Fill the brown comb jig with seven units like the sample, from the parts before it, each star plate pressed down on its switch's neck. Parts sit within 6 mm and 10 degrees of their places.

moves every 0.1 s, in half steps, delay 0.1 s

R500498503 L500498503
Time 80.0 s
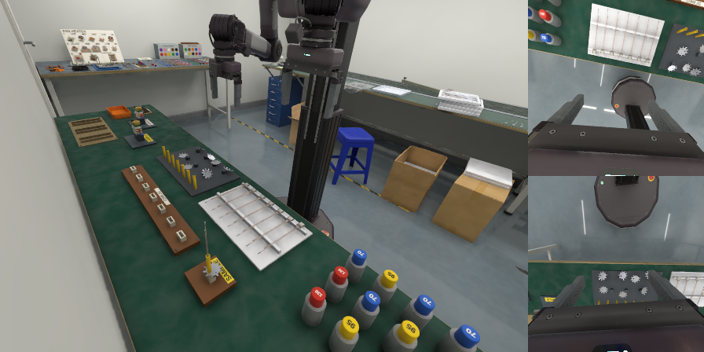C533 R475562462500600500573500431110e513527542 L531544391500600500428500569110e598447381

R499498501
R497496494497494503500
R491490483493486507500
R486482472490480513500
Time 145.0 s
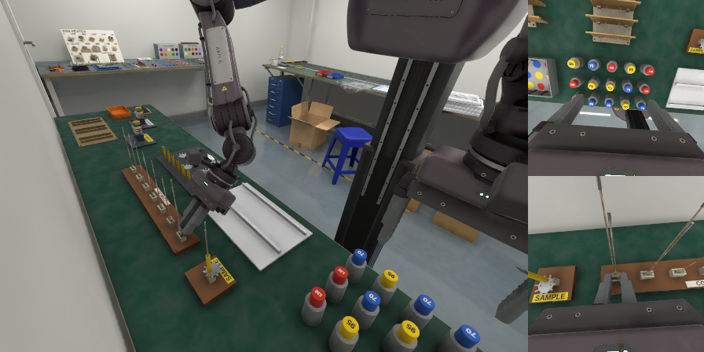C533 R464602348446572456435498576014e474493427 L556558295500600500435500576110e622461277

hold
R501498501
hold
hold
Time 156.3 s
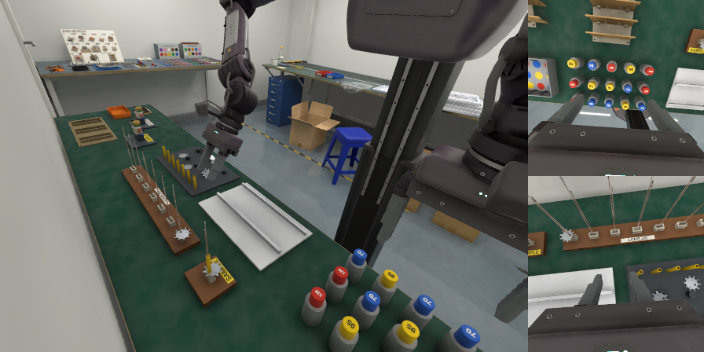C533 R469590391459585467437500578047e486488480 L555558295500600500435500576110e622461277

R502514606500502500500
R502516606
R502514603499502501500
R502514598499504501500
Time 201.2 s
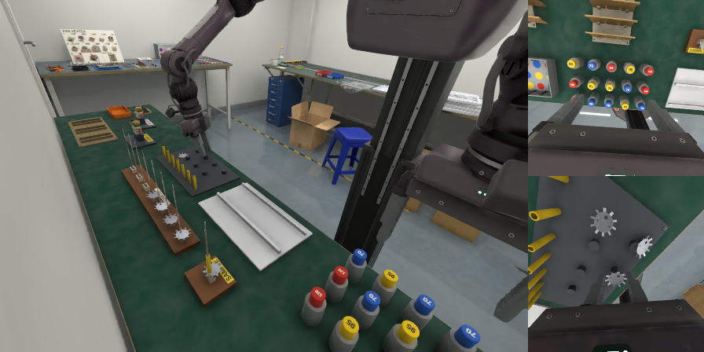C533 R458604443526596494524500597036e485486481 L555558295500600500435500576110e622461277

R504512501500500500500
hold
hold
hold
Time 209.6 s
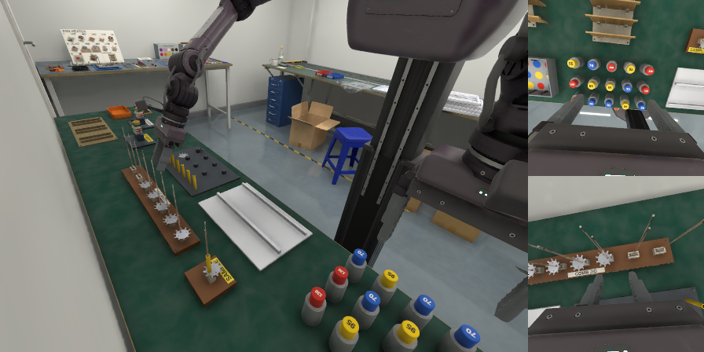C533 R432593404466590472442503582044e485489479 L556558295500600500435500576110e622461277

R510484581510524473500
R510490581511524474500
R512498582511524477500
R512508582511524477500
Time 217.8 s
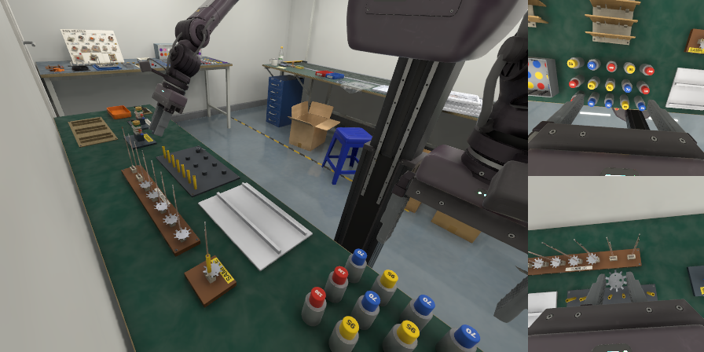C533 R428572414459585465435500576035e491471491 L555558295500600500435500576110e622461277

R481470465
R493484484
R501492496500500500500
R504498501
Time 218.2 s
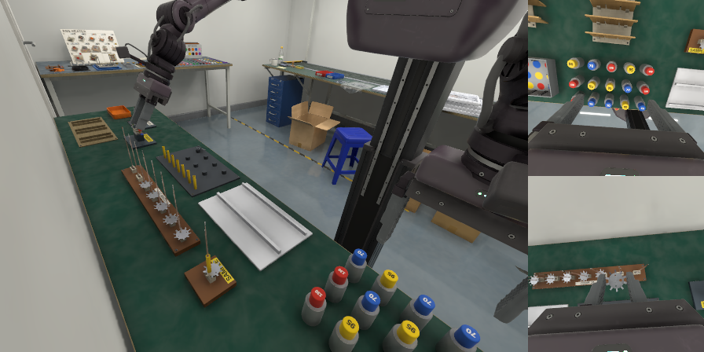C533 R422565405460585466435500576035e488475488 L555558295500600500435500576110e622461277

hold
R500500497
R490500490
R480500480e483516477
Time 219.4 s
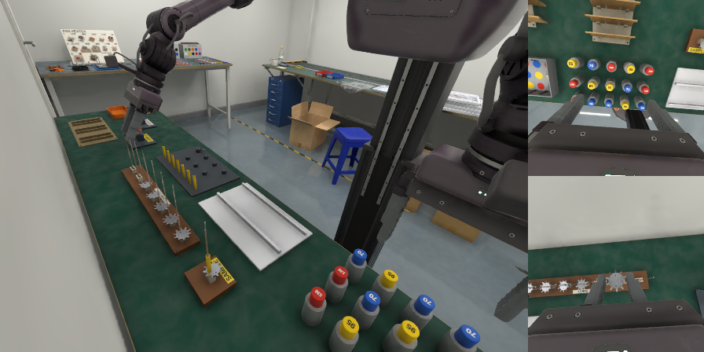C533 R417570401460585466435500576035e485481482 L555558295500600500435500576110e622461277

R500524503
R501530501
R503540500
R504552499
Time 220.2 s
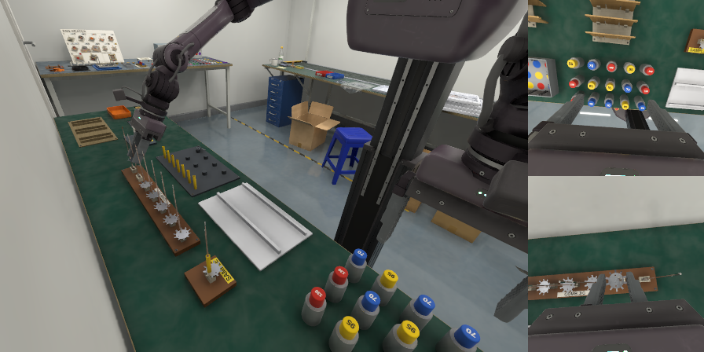C533 R417591400460585466435500576035e484491476 L555558295500600500435500576110e622461277

R503540500
R503526500
R503516500
R501510501500500500510
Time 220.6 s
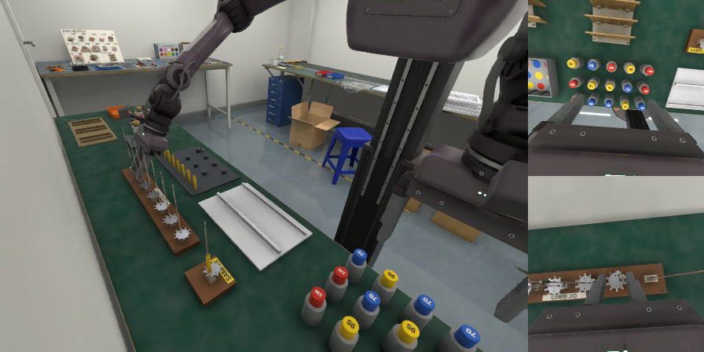C533 R417601400460585466435500576035e484497472 L555558295500600500435500576110e622461277

R503504500500500500509
hold
hold
R501498501
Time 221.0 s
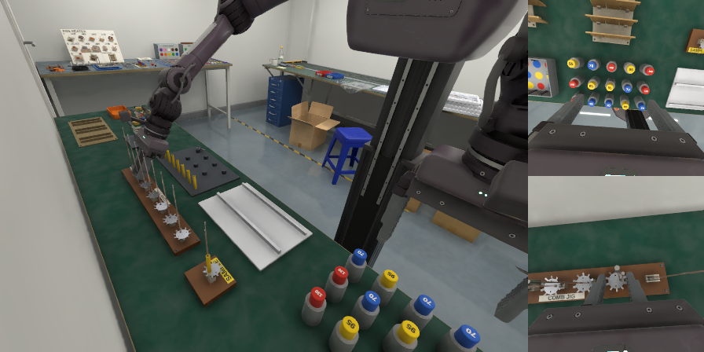C533 R417602400460585466435500576035e484498471 L555558295500600500435500576110e622461277

hold
hold
hold
hold
R510488507
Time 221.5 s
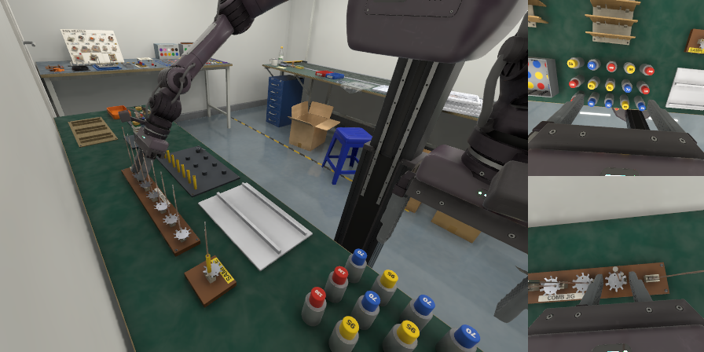C533 R417602400460585466435500576044e484498471 L555558295500600500435500576110e622461277

R521476518500498500500
R536466538500494500500
R547458555501490501500
R549460570501484501500
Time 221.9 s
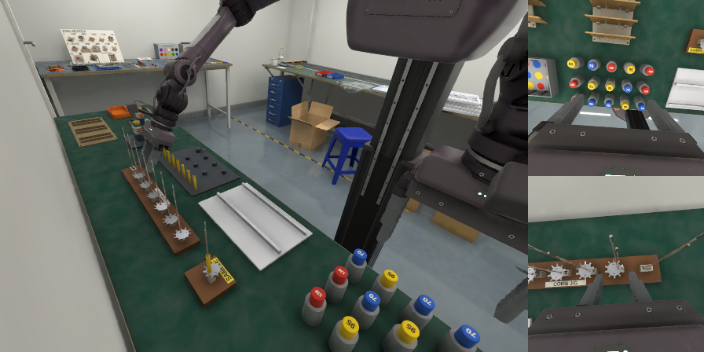C533 R422597407461585465433500574044e485492478 L555558295500600500435500576110e622461277

R547468580501478501500
R547478583501474501500
R549486585501474501500
R547498586501474501500
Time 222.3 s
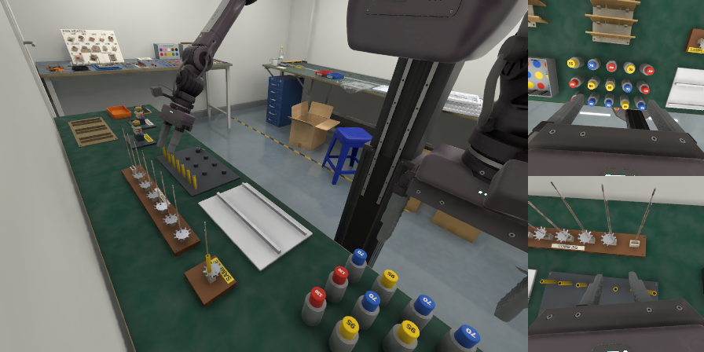C533 R432591424466585460421498562044e490477490 L555558295500600500435500576110e622461277

R547508586500474503500
R547516586500474503500
R549518585500474503500
R547520583500476503500
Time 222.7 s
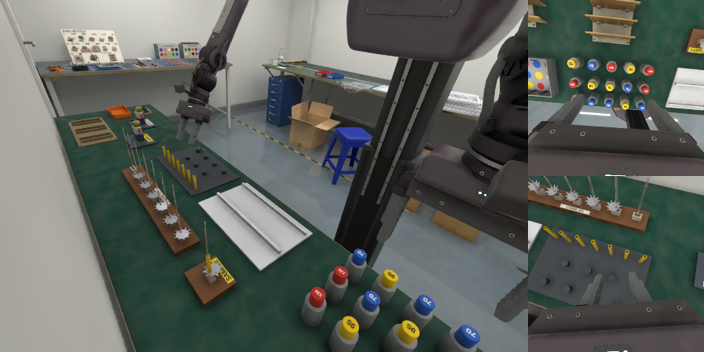C533 R442593444473585454411496545044e494468494 L555558295500600500435500576110e622461277

R543518576501478504500
R533512555500484503500
R521508535500490500500
R511504517500494500500
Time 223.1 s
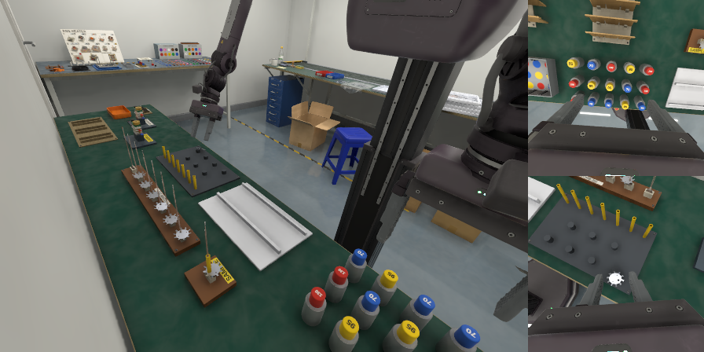C533 R450597458478584451405494531044e494466494 L555558295500600500435500576110e622461277

hold
hold
hold
R500506497500502500497
R500516494
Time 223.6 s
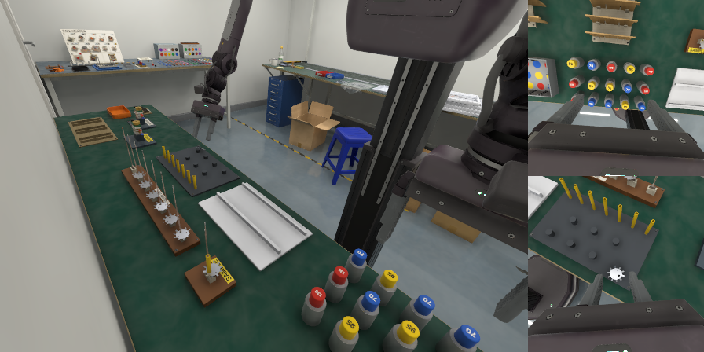C533 R451597460479584450405494529044e494467494 L555558295500600500435500576110e622461277

R499530490499500501500
R497538489
R499532490
R500520494
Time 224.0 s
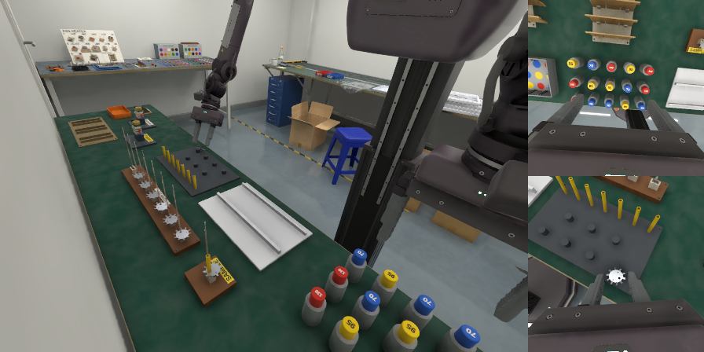C533 R450604458479584450405494530041e494474493 L555558295500600500435500576110e622461277

R503510497
hold
hold
R503498500500500500483
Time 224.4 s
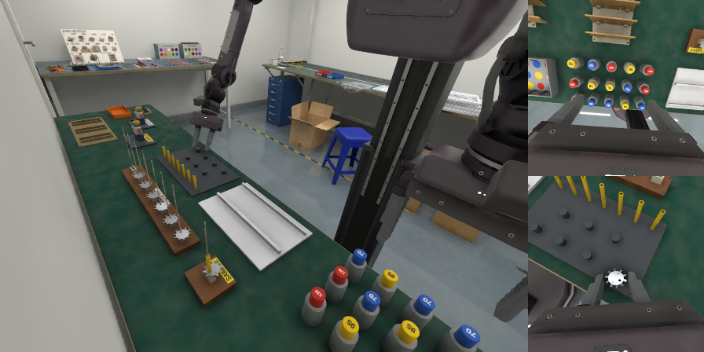C533 R450607457479584450405494530041e493477493 L555558295500600500435500576110e622461277

hold
hold
hold
hold
hold
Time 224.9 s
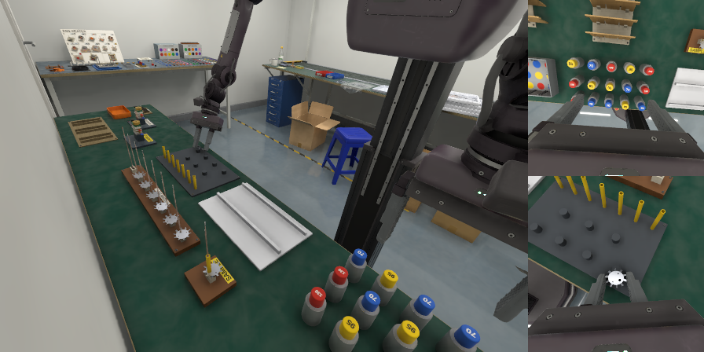C533 R450607457479584450405494530035e493477493 L555558295500600500435500576110e622461277

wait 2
R504482504
R504470507501500501500
R503468506511500497500
R503474500520498491500
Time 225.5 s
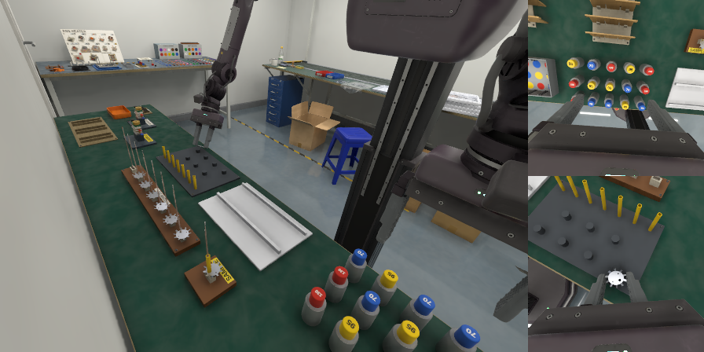C533 R450604458478584450405493530035e494473493 L555558295500600500435500576110e622461277

R500484494525498489500
R500494492530498487500
R497498492532496487500
R497498492534496486500
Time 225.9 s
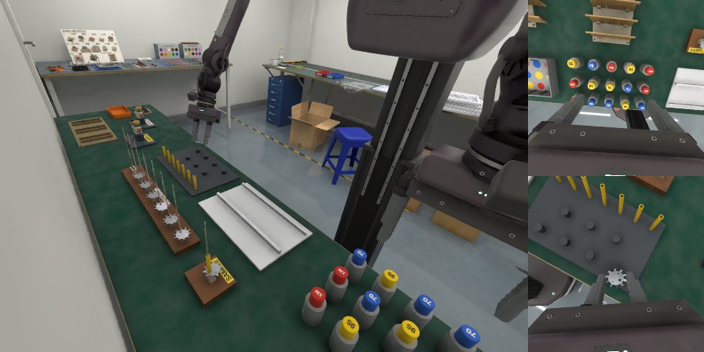C533 R450601457486593467404495528035e494468494 L555558295500600500435500576110e622461277

R499498490534498486500
R500498492532498487500
R501508493527498490500
R503516494520498491500
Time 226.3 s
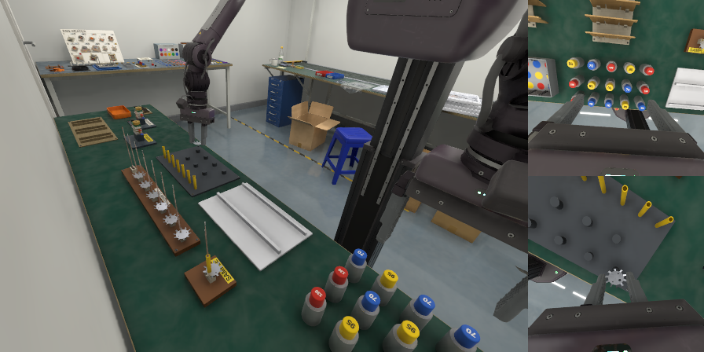C533 R448600455496599491403499525035e491474491 L555558295500600500435500576110e622461277

R503522497
R503522500504500499511
R503514503
hold
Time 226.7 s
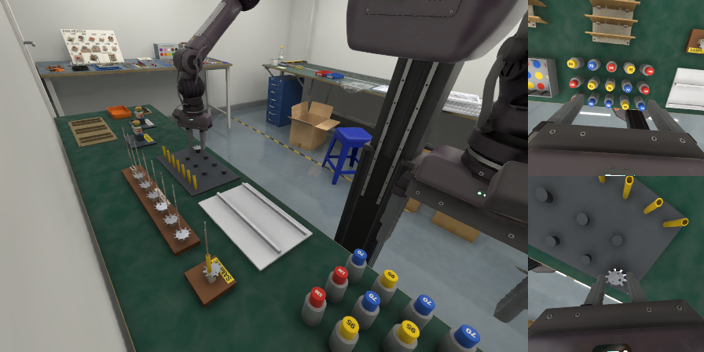C533 R448605454500600500403500524035e489482487 L555558295500600500435500576110e622461277

hold
hold
hold
hold
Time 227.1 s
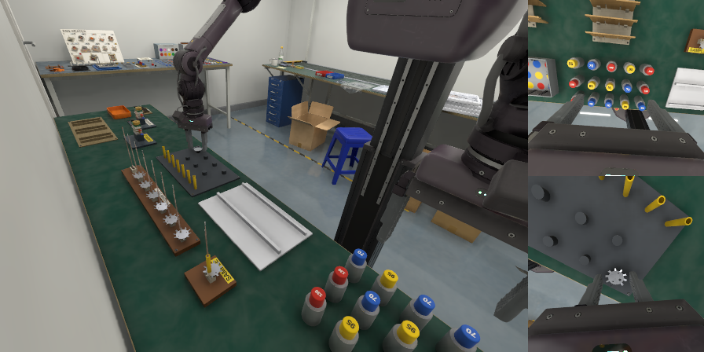C533 R448606454500600500403500524046e489482487 L555558295500600500435500576110e622461277

hold
R503498500496504501500
R503498500490510504500
R503498500484518507500
R501498499480524509500
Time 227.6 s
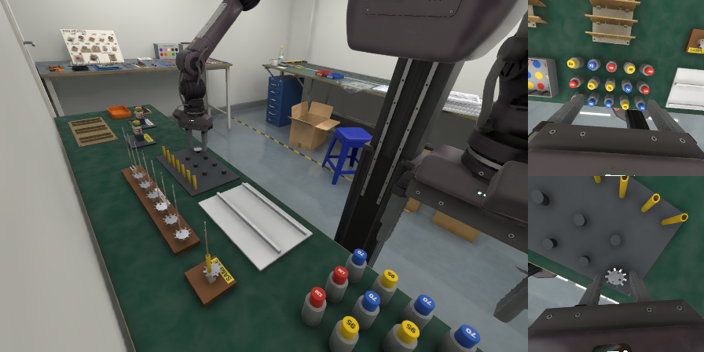C533 R448606454498600495404500529046e490481488 L555558295500600500435500576110e622461277

R501496499477528509500
R501496499476528510500
R501498499477528514500
R501498499477528514500
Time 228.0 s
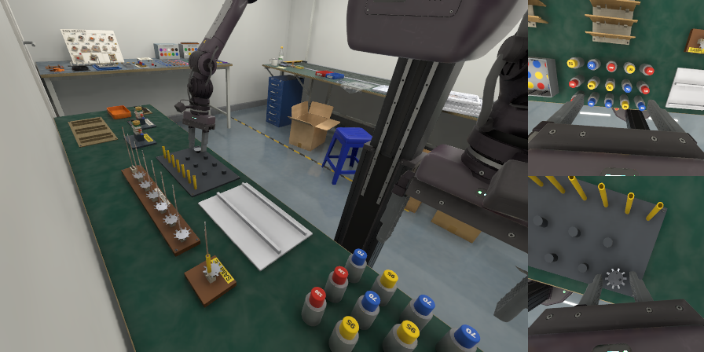C533 R448606454488597480413500549046e492476491 L555558295500600500435500576110e622461277

R501498499479528516500
R501498499480528517500
R500496497480528517500
R499496499482526516500
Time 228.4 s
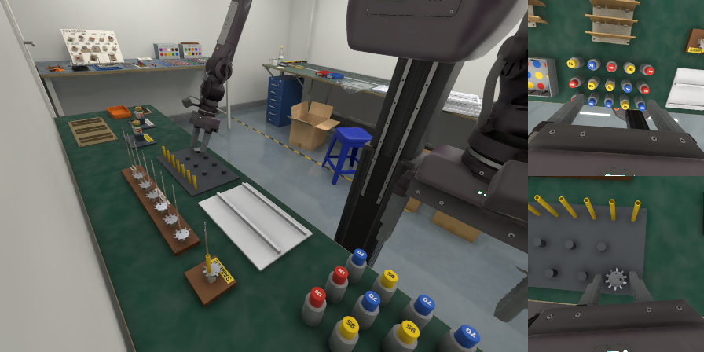C533 R448606454474592470424499565046e493473493 L555558295500600500435500576110e622461277

R499498499487520513500
R500498497493514510500
R501498499
R503498500499502501500
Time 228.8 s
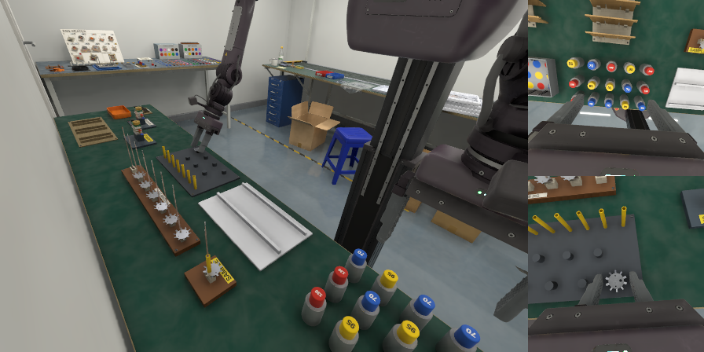C533 R447605453460585466436500576046e494474493 L555558295500600500435500576110e622461277

hold
R503498500500500500476
hold
hold
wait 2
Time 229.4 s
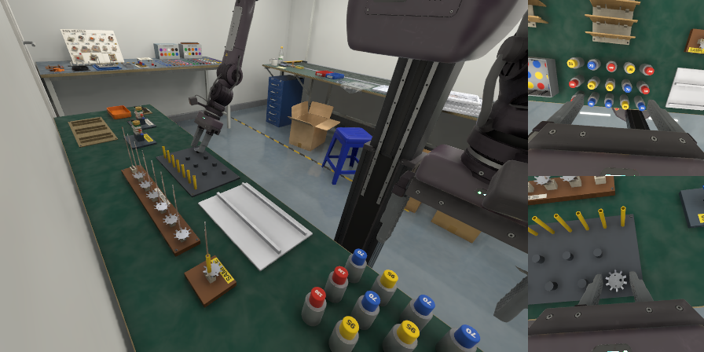C533 R447605453460585466436500577046e494474493 L555558295500600500435500576110e622461277

hold
hold
hold
R503482500
R499464496
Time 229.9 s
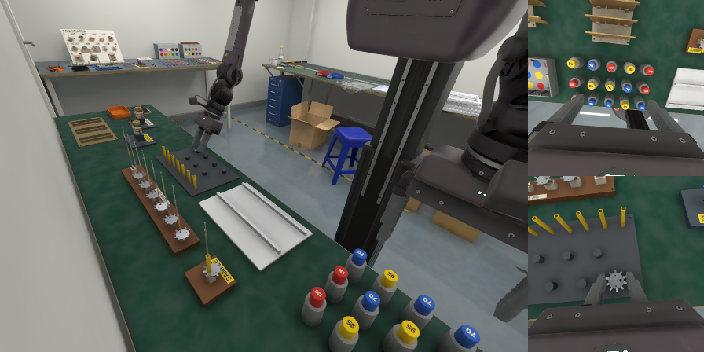C533 R447605453460585466436500577035e494474493 L555558295500600500435500576110e622461277

R483444477
R466432458
R452428447
R447430442
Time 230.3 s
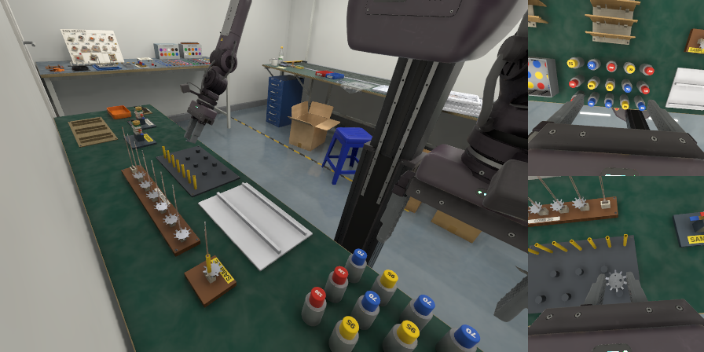C533 R442592447460585466436500577035e494466494 L555558295500600500435500576110e622461277

R446434438
R444436437
R443440435
R440444435
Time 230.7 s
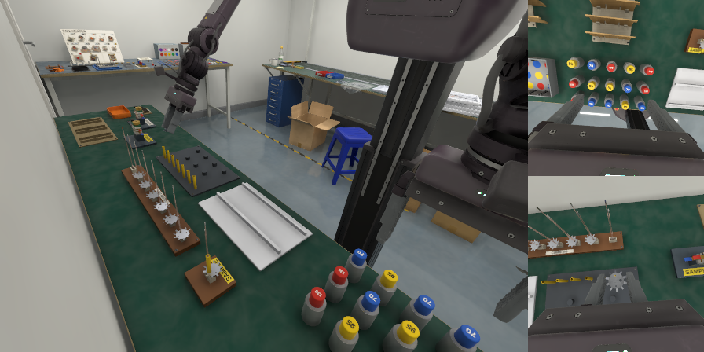C533 R430580435460585466436500577035e494463494 L555558295500600500435500576110e622461277

R440448432
R444452437
R459464454
R476476470
